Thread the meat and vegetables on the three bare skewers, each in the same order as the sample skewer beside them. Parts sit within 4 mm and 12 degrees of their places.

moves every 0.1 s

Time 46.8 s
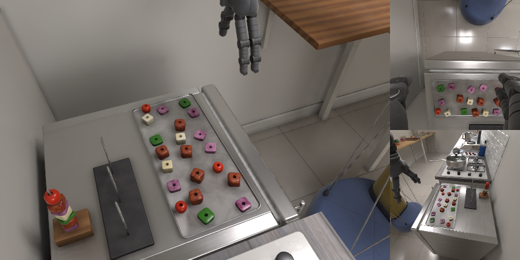C548 R523615426501600500531500405152t500408677i515590678m485590678e550494525

R501499499
hold
R502498499
hold
hold
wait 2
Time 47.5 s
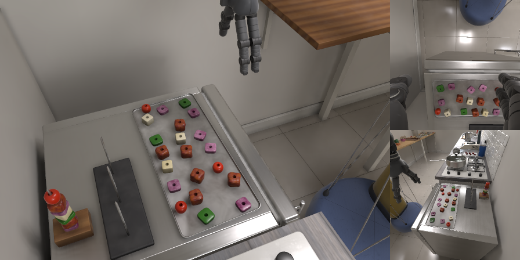C548 R523615426501600500532499405152t500408677i515590678m485590678e550494525

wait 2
R501499499t500501500i500499500m500499500
R497499499t500509500i500491500m500491500
R493498499t500512500i500488500m500488500
R490498499t500511500i500489500m500489500
R488499499500499500500t500509499i500490499m500490499
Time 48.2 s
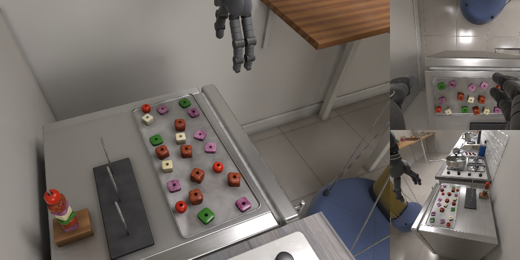C548 R519615426501600500532499405134t500421677i515577679m485577679e549494524

R485499499500498500500t500507500i500489500m500489500
R483498499500498501500t500506500i500489500m500489500
R481498499500498501500t500506500i500489500m500489500e497499494
R480499499500497500500t500507500i500489500m500489500
R479499498500496500500t500507500i500489500m500489500
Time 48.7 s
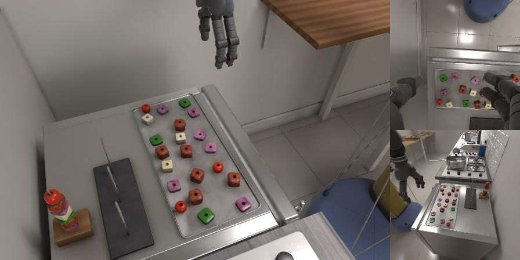C548 R508615426501600499537499407107t500431677i515561678m485561678e547494521

R479499498500496501500t500508500i500489500m500489500
R480499498500497501500t500508500i500489500m500489500
R481500499500497501500t500509500i500488497m500488497
R481502499500497501500t500509500i500488492m500488492
R482503499500497501500t500509499i500488486m500488486e495502490
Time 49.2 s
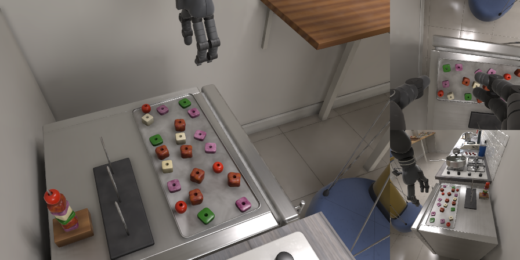C548 R496616426501600499543499409076t500444677i515542673m485542673e545495517

R483505498501497501500t500509500i500488485m500488485
R482506498501497501500t500511494i500489489m500489489
R483508499500497501500t500512489i500490495m500490495
R484510499500497501500t500512485i500498498m500498498
R486510499500497501500t500512487i500496500m500496500
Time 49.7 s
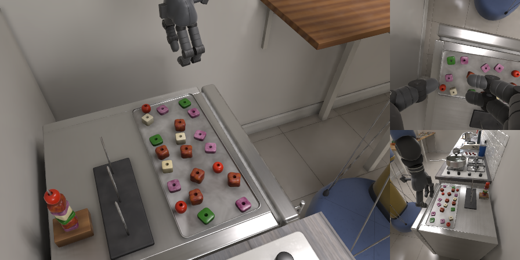C548 R485621426500600500548500412045t500462664i515529660m485529660e542497511

R487511499500497501500t500510492i500498500m500498500
R488513499500497500500t500508496
R488514499500497500500t500501502e494508491
R490515499500497501500i500495498m500495498e494508491
R491516499500497501500t500502500i500499500m500499500
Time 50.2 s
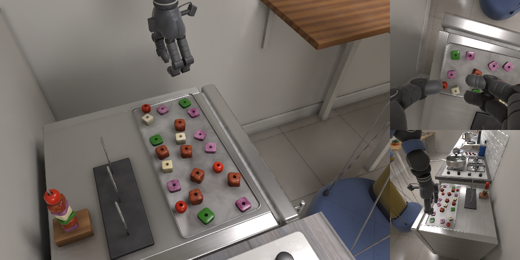C548 R478630425501600500553500415034t500468661i515525659m485525659e538500507

R491517499500497501500e493520496
R491518499500496501500i500502501m500502501e493527500
R492518499500496501500
R492517499500497501500
R494515498
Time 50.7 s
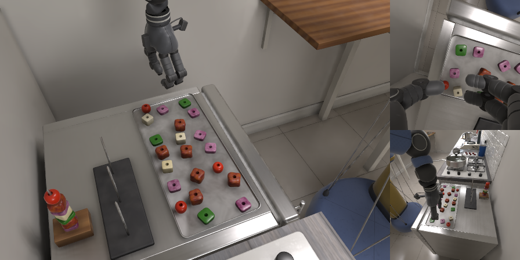C548 R473641425500600500558500419032t500472659i515526660m485526660e535510504

R495514499500499500500
R495510499
R496508499
R498506499
R499504499
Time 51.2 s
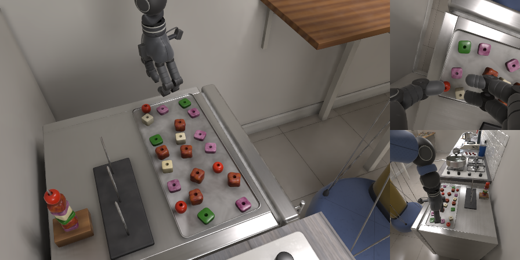C548 R470646425500600500559500419032t500472659i515526660m485526660e533514502

R500501499
hold
R501498500
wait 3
R502498499
R503497498
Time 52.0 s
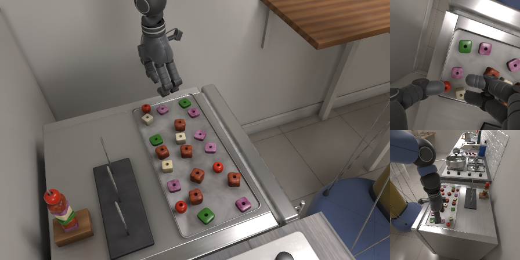C548 R470647425500600500559500419032t500472659i515526660m485526660e533514501

hold
hold
hold
R500508496
R499518493
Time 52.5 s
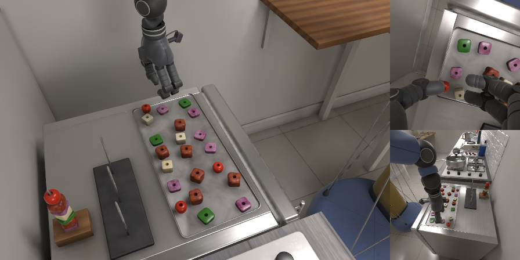C548 R470650424500600500559500419032t500472659i515526660m485526660e533515501

R500524494e494516489
R501525498e496515494
R502526500e496517494
R502525500
R501520499
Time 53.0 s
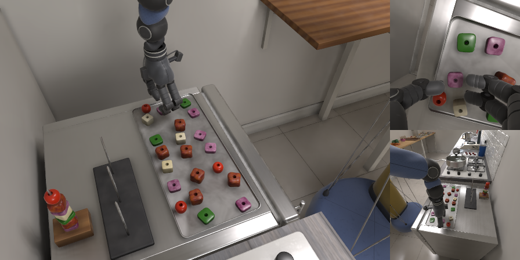C548 R470664423500600501559500419032t500472659i515526660m485526660e530523497

R501516499
R501510499
R502507500
hold
R501499500
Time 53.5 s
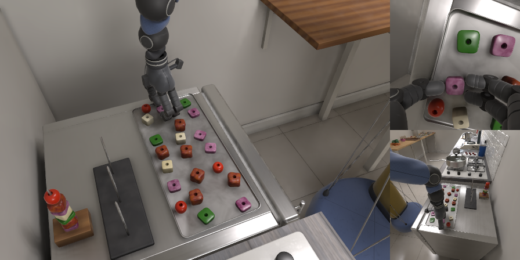C548 R469669423500600500559500419032t500472659i515526660m485526660e530527496

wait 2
Rt500505500i500495500m500495500
hold
Rt500505500i500495500m500495500
Rt500503500i500495500m500495500
Rt500499499i500499499m500499499
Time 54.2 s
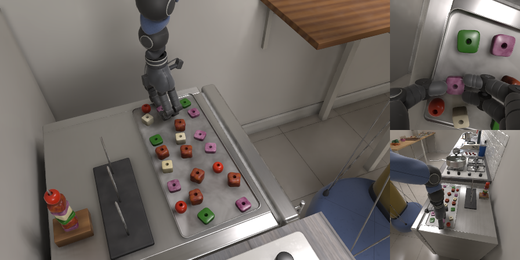C548 R469669423500600500559500419023t500476659i515522661m485522661e530527496

Rt500501498i500498498m500498498
Rt500502498i500498498m500498498
hold
Rt500504499i500497500m500497500
hold
Ri500497499
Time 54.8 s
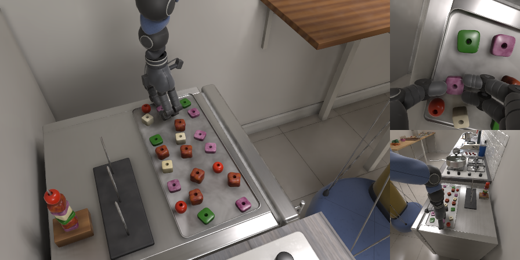C548 R469669423500600500559500419023t500475659i515521660m485521660e530527496

Ri500496499m500497499
hold
R501492499
R501481498
R499471493500498500500
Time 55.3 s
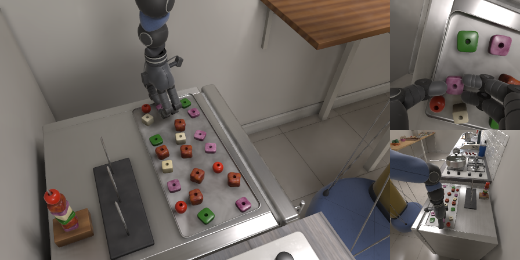C548 R469667423500600500559500419023t500476659i515521661m485521660e530525496

R495464484500496500500e499482488
R490463474500490500500e496482476
R487466467500481500500e494493471
R485470462500475500500e493496464
R484473461501473500500
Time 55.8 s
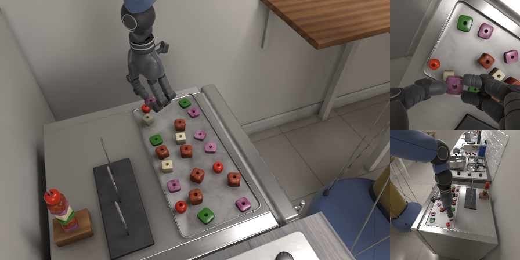C548 R463648408500600499579500438023t500476659i515521661m485521660e528517485

R484472459501472500500
R485473459500472500500
R484473460500472501500
R484474460500472501500
R484474459500473501500e500499449
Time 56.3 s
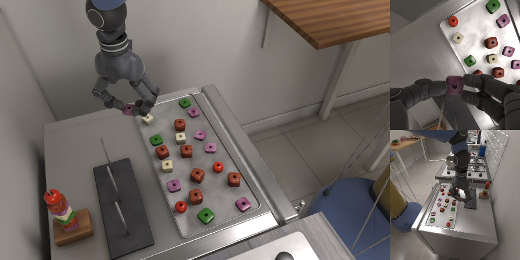C548 R453634386500600500599500488023t500476659i515521661m485521660e527508459

R483473458500472501500e502501446
R484475460500474501500
R486475462500478501500
R488478468500484501500
R492483476500492501500
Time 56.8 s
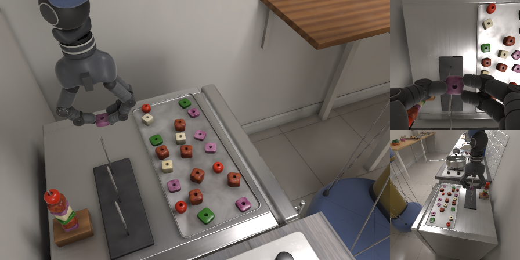C548 R443621365500600500595500532023t500476659i515521661m485521660e530506432

R496490487500497501500
R499496495
hold
hold
R502498500
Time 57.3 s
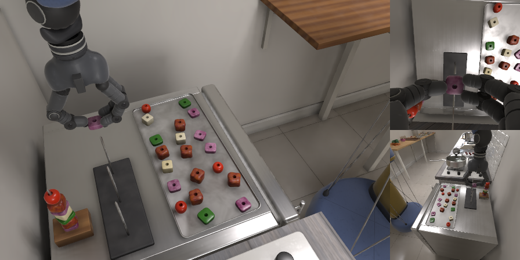C548 R442619362500600499594501534023t500476659i515521661m485521660e531506427

hold
hold
R502499501
hold
hold
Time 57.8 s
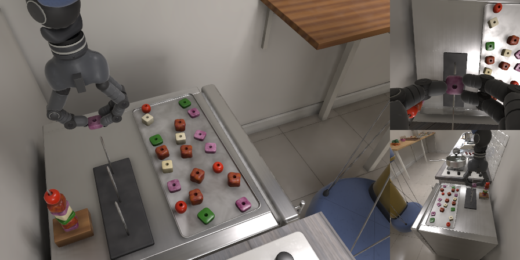C548 R442619362499600499594501534023t500476659i515521661m485521660e531506427

hold
R502510500
R502521501
R501523501
R501517500e496526493
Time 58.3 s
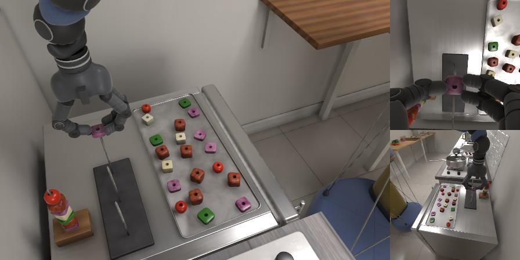C548 R441628363500600500594500534023t500476659i515521661m485521660e530511427

R502512499500500500500
R503509500
R503508499
R502508499
R502514499
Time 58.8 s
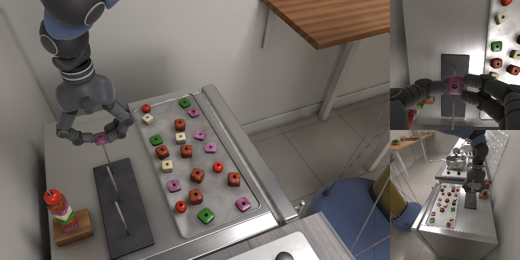C548 R441634362500600500594500534023t500476659i515521661m485521660e529517427

R502522500
R502531500
R501536499
R502536499e499539490
R502530500
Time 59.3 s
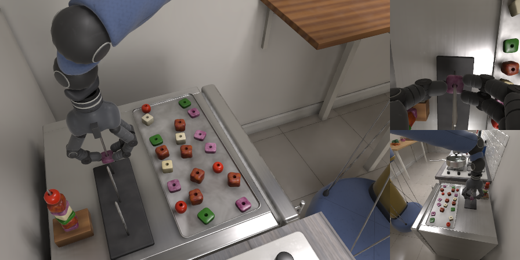C548 R442652362500600500594500534022t500476659i515521661m485521660e528529425

R502522501i500495497
R501512500
R502504500
hold
hold
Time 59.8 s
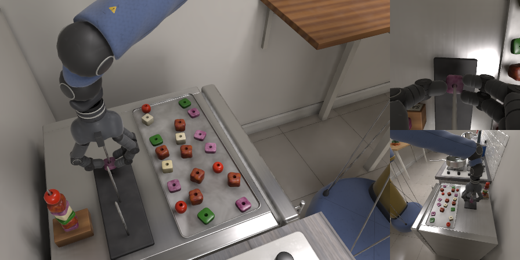C548 R441658362500600500594500534022t500476659i515521660m485520660e528535425

R502500500t500502500i500498499m500499500
Rt500500499i500500501m500500501
Rt500498500i500502500m500502500
R503496499t500497500i500503500m500503500
R507489496t500495500i500505499m500505499
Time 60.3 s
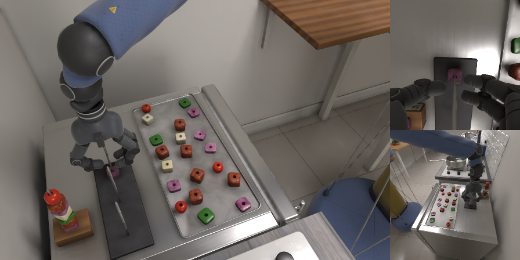C548 R442657362500600500594500534026t500474659i515523661m485522660e528535425

R513483492t500497500m500505500
R525485486
R536490481m500502500
R543496488
R546499498500499499500
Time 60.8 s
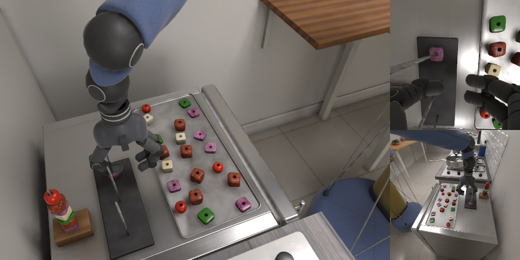C548 R459652356499600500594501534032t500471659i515526660m485526660e527527433

R549501498500497499500
R553502493500495499500
R554502488500495499500e499498508
R553503486500495499500e500498502
R553503486500494499500
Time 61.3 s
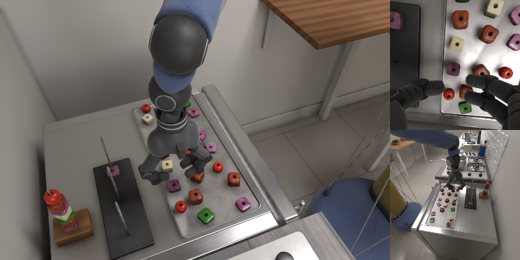C548 R488654350499600500591501542033t500471659i515527660m485527660e525523443

R554503486500494499500
R552502486500494499500
R553503486500494499500
R551502486500495499500
R547502487501496499500e502500486
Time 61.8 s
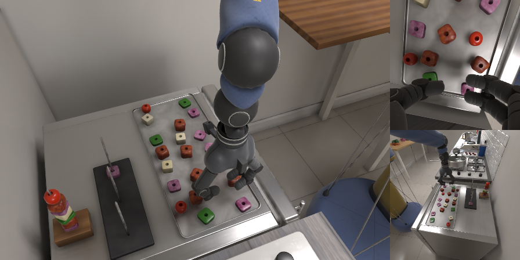C548 R516656343500600499586501552033t500471659i515527660m485527660e526524442

R537502490501497499500e502500487
R526501493
R514499497
hold
R501499500
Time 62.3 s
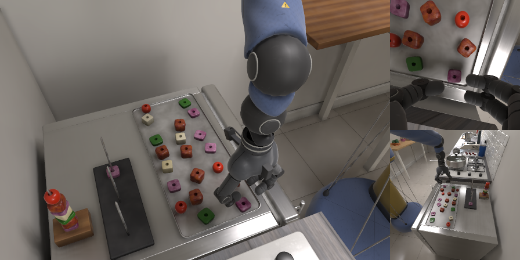C548 R525657340500600500585500553033t500471659i515527660m485527660e526523438

hold
hold
hold
R501499499
R501499498
hold
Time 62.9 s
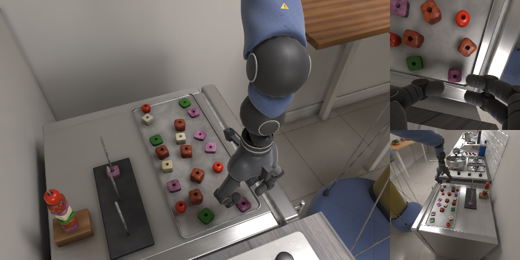C548 R525657340501600500585500553033t500471659i515527660m485527660e526524438

hold
hold
R501511499
R501522499
R501524499
R501520499
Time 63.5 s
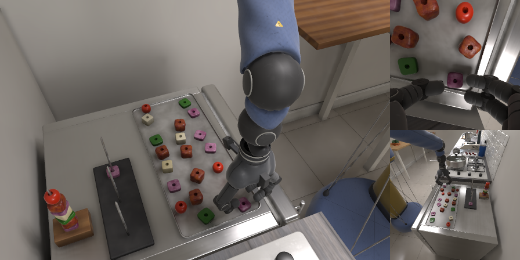C548 R525665340501600500585499553033t500471659i515527660m485527660e526529436

R501514499
R502508500
R502503500
hold
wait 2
Rt500506500i500495500m500495500
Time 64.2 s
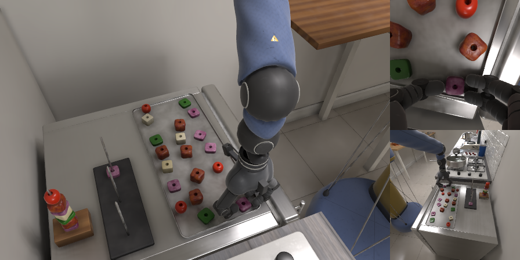C548 R525670340501600500585500553033t500471659i515527660m485527660e526532435

hold
Ri500495500m500495500
Rt500499500i500495500m500495500
R501499499t500499499i500499499m500499499
Rt500501498i500498499m500498499
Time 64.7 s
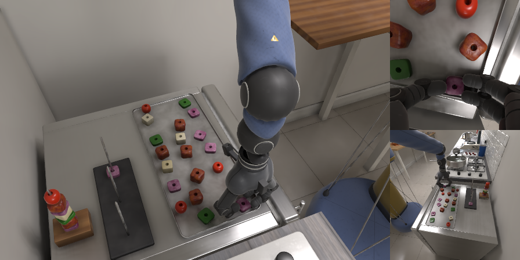C548 R525669340500600500585500553024t500474659i515521660m485521660e526532435

Rt500504498
hold
Ri500498499m500498499
Rt500504499i500497499m500497499
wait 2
R500486499
R497474499
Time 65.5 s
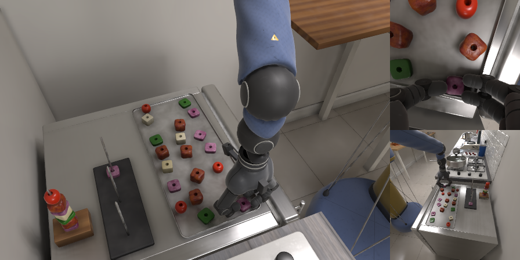C548 R525668340500600500585500553023t500476658i515521660m485522660e526531436

R489466496
R480465493500501500500e502479498
R469464489500502500500e503479494
R463469487500503500500e504484488
R459472486500504500500e504490485
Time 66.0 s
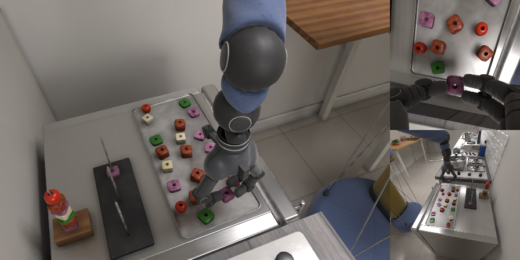C548 R513651336501600499586500552023t500476658i515521660m485522660e527520434

R459474486500504501500
R458474487500504501500
R459473486500504501500
R459474486500504501500
R458474486500504501500
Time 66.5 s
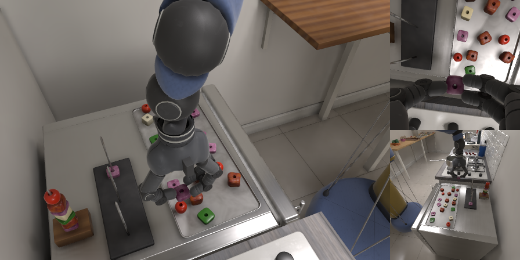C548 R489637329501600499589500545023t500476658i515521660m485522660e530515423

R458474486501504501500
R459475486501504501500
R460475486500504501500
R463478488500503501500e522506447
R471482490e523505450
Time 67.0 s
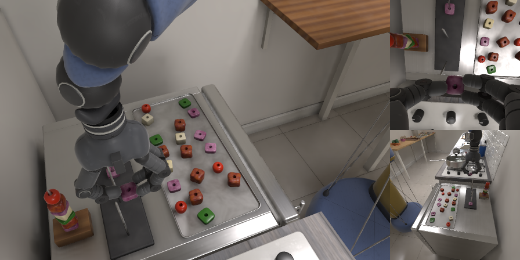C548 R465624322502600499593499538023t500476658i515521660m485522660e538515400

R482486492
R491491496500500502500
hold
hold
hold
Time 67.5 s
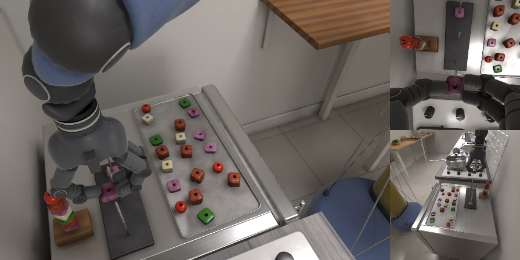C548 R457619319500600499593500537023t500476658i515521660m485522660e543516391

hold
hold
R504499501
R505499502
hold
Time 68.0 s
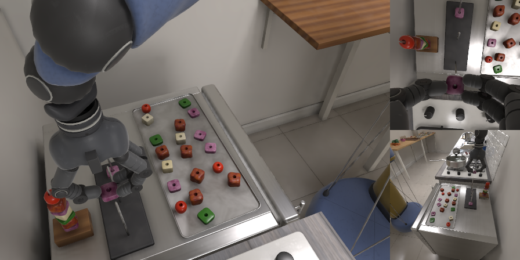C548 R458619319500600500593500538023t500476658i515521660m485522660e542515392

hold
hold
hold
R502511502
R502522504
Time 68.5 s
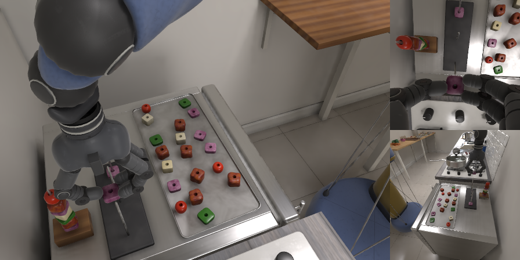C548 R458623320500600500593500537023t500476658i515521660m485522660e542516393

R502524503
R502518501t500503499i500497499m500496498
R503512500
R503508500
R503508501
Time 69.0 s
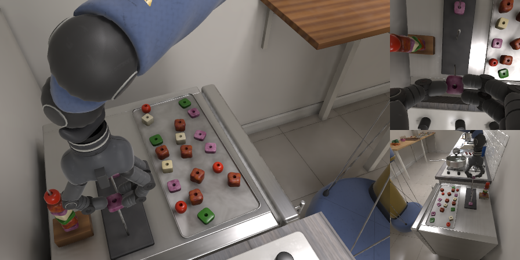C548 R458631320500600500593500537023t500476659i515521660m485521660e540522394

R502510500
R502516500
R502523500
R502530500
R503536500
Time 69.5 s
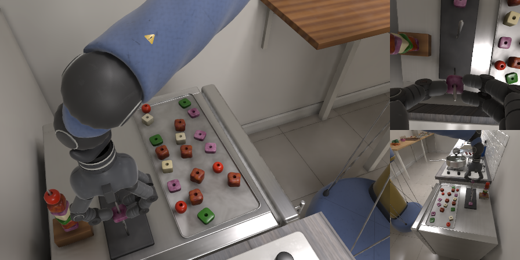C548 R458644320500600500593500537023t500476659i515521660m485521660e540530392

R502536500
R502532500
R502521500
R502512500
R503505500
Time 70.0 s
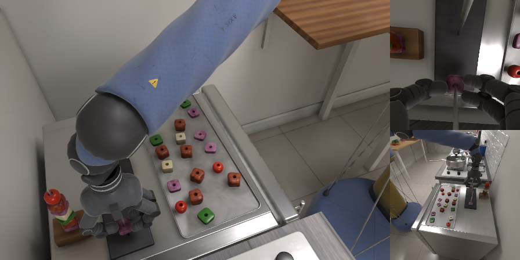C548 R458658320500600500593500537023t500476659i515522660m485521660e542541389

hold
R502499501
hold
Rt500502499m500497499
Rt500501500i500499500m500499500
Rt500499500i500501500m500501500
Rt500497500i500502500m500502500
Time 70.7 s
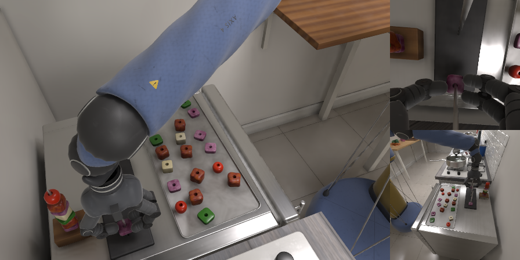C548 R457658320500600500593500537023t500476659i515522661m485522660e542541389

R503497502t500496500i500504500m500504500
R504490507t500495500i500505500m500505500
R505484515t500494500i500507500m500507500
R509486526
R513491534m500504500
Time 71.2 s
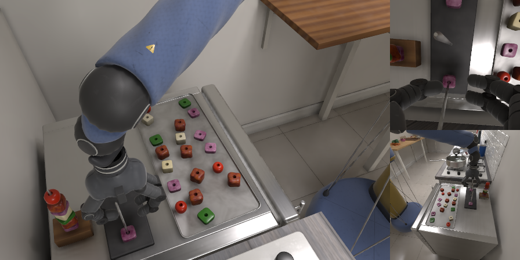C548 R460653328499600500593501537038t500469659i515530661m485529660e536533402

R525496533500501499500
R539498528500503499500
R547499522500507499500
R550500519501511499500
R552503519501514499500e493501536
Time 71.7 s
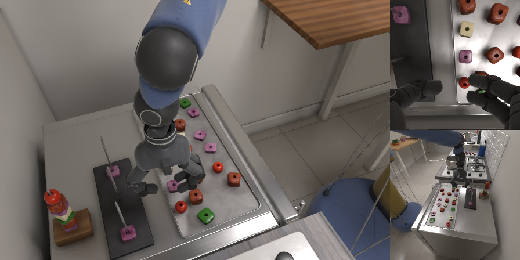C548 R482653342499600500597501525040t500468659i515530661m485531660e527525432

R552505519500515499500e494504534
R552505519500515499500e495508532
R551505519500515498500e497508526
R551505518501514498500e497510525
R549504517501513499500e498510520
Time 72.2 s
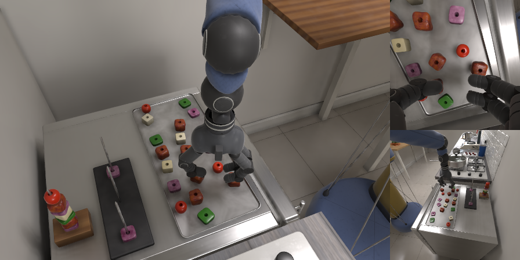C548 R510655353499600499600501497040t500468659i515530661m485531660e525527451

R540504514501509499500e499506514
R529503510500504499500
R517500505500502499500
hold
hold
